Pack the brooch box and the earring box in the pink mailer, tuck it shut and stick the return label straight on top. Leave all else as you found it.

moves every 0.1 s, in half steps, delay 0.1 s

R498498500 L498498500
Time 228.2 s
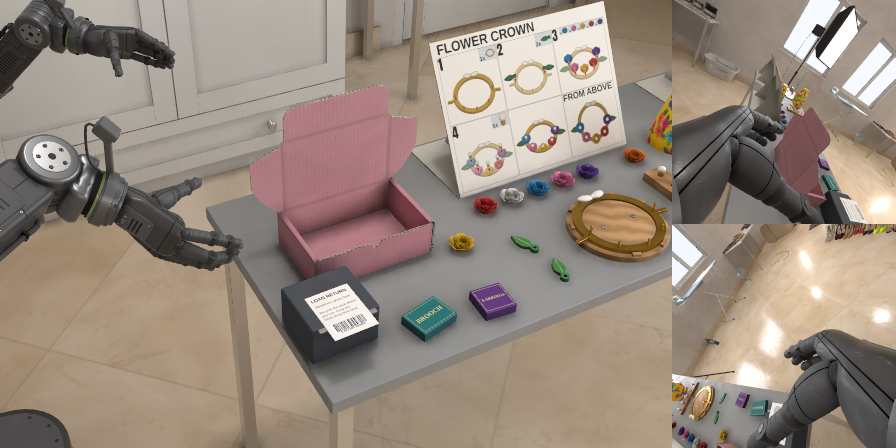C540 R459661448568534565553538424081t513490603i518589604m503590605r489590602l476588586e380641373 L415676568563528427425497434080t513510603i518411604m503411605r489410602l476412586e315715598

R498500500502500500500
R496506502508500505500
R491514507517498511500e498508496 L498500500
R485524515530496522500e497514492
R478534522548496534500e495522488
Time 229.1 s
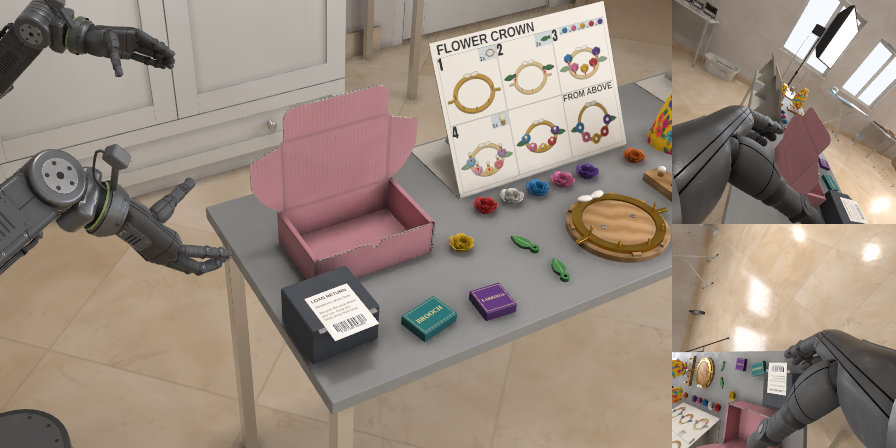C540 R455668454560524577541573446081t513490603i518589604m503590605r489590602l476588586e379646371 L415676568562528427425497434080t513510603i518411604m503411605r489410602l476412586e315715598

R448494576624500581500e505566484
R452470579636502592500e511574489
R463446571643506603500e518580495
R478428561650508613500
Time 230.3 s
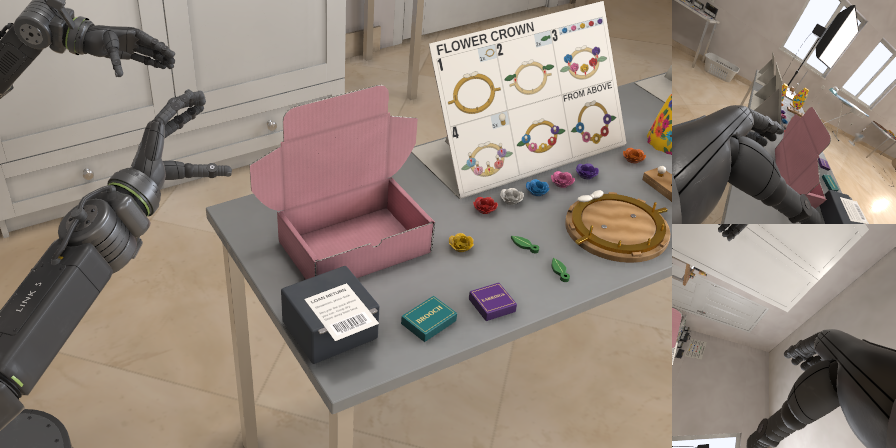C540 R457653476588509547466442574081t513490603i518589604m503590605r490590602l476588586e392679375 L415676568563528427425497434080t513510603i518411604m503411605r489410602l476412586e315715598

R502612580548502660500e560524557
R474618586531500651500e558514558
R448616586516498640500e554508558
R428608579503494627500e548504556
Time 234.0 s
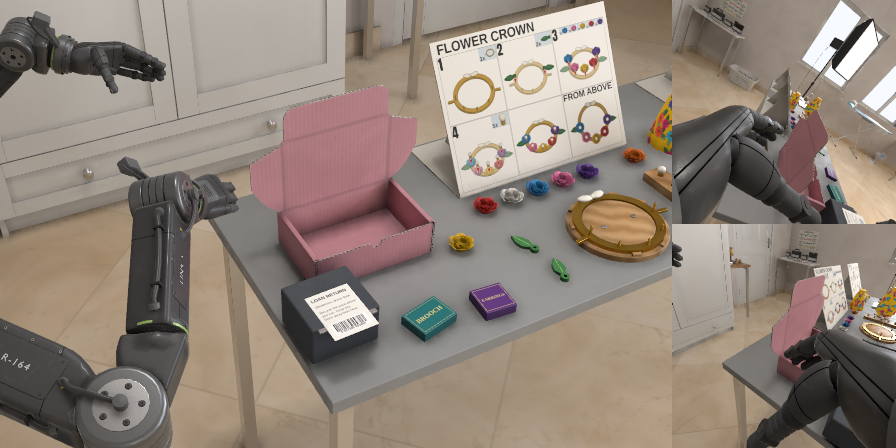C540 R444697496466583544570491571081t513490603i518589604m503590605r490590602l476588586e448684386 L414676554575528440439497421080t513510603i518411604m503411605r489410602l476412586e311715562

B505444542
B505441544
B505438546
B506436548
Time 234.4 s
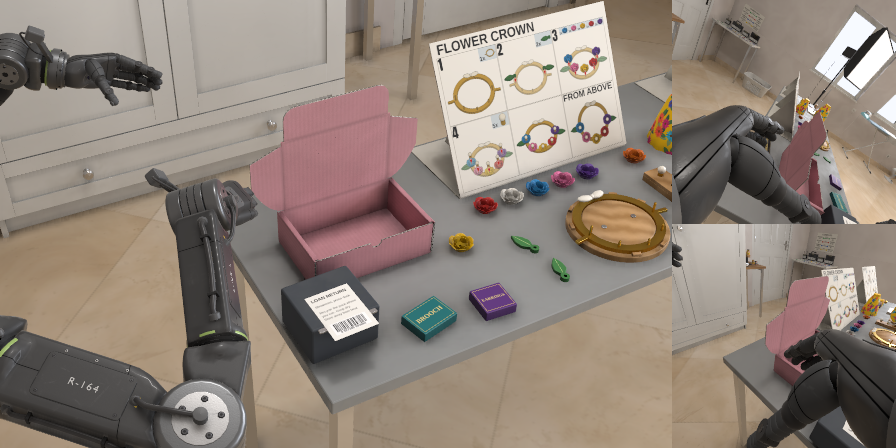C540 R451697491461583540562491578081t513490603i518589604m503590605r490590602l476588586e464684382 L415676547581528449447497415080t513510603i518411604m503411605r489410602l476412586e311715546

B507434550
B507432552
B507429553
B507427554
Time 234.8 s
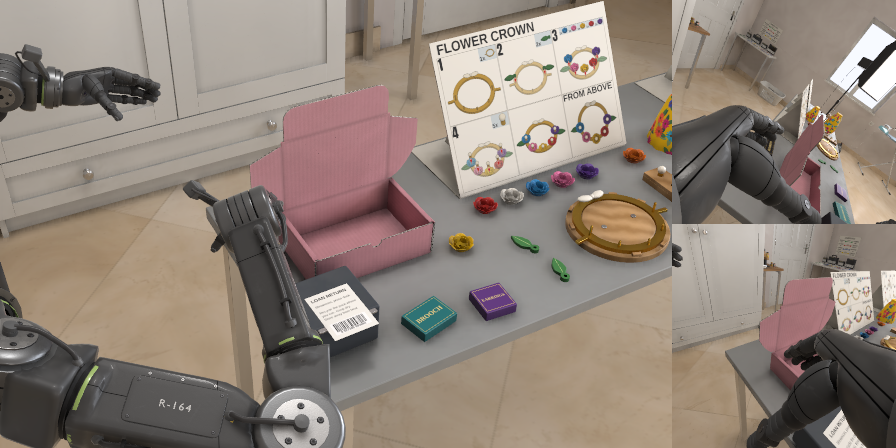C540 R462697487456583534551491586081t513490603i518589604m503590605r490590602l476588586e489684381 L417676536588528461460497408080t513510603i518411604m503411605r489410602l476412586e315715521

B507426556
B508425557
B508424558
B508422558
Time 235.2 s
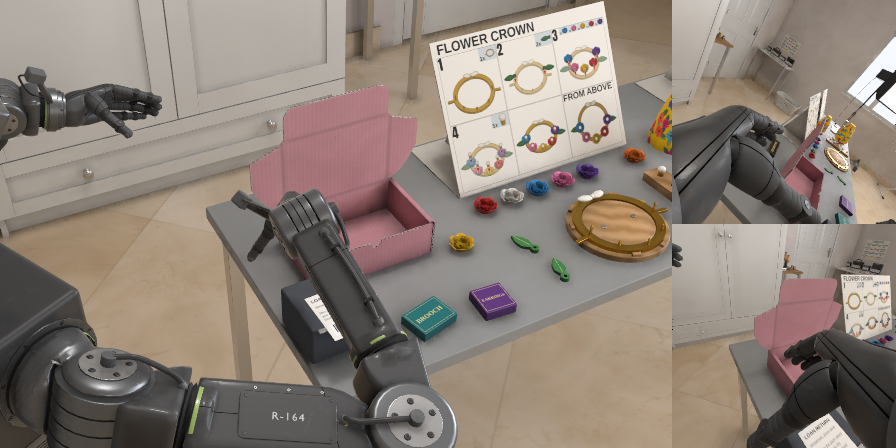C540 R475697483450583526534491593081t513490603i518589604m503590605r490590602l476588586e525684385 L422676523593528477477497403080t513510603i518411604m503411605r489410602l476412586e326715487

B508421559
B509421560
B509421560
B508420560
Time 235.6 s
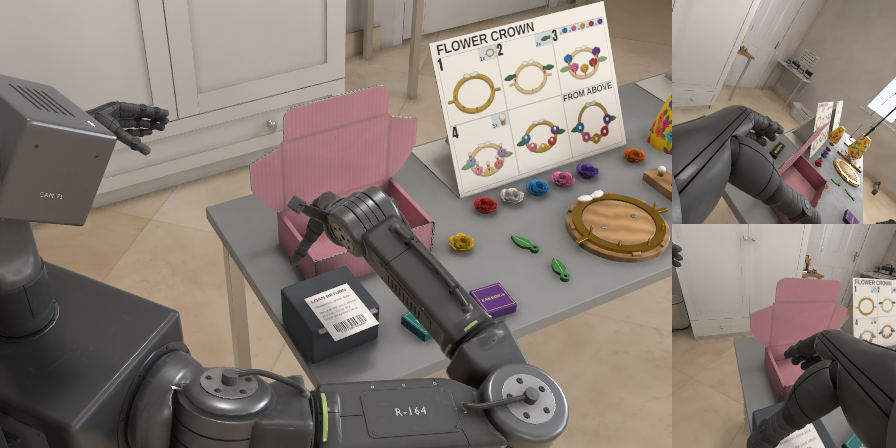C540 R486697481447583518520491598081t513490603i518589604m503590605r490590602l476588586e547684391 L428676514596528491492497400080t513510603i518411604m503411605r489410602l476412586e336715466

B508420560
B509420560
B509421560
B508422559
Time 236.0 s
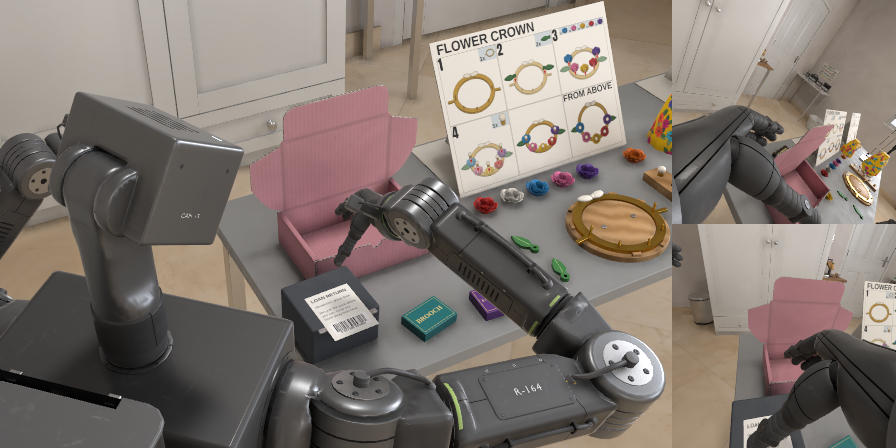C540 R501697483444583508501491600081t513490603i518589604m503590605r490590602l476588586e582684407 L438676503595528510511497401080t513510603i518411604m503411605r489410602l476412586e360715436

B508423558
B508423558
B508424557
B507426556
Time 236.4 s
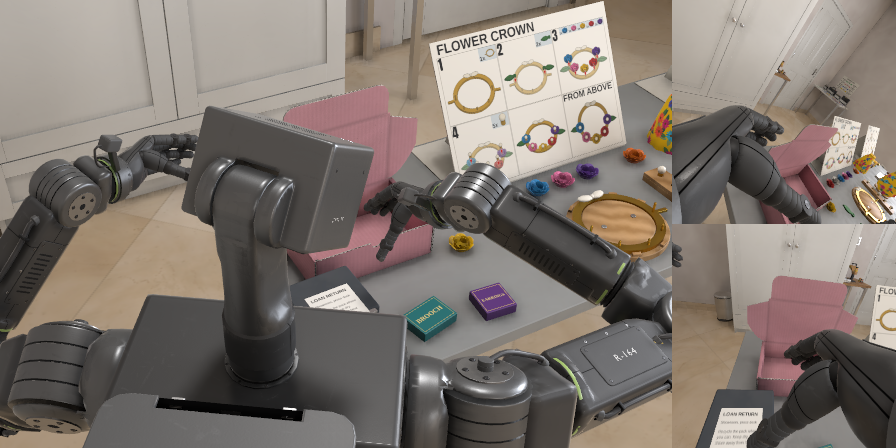C540 R514697486444583498484491598081t513490603i518589604m503590605r490590602l476588586e605684425 L448676496592528526528497404080t513510603i518411604m503411605r489410602l476412586e382715416

B507428554
B507429553
B507431552
B507434550
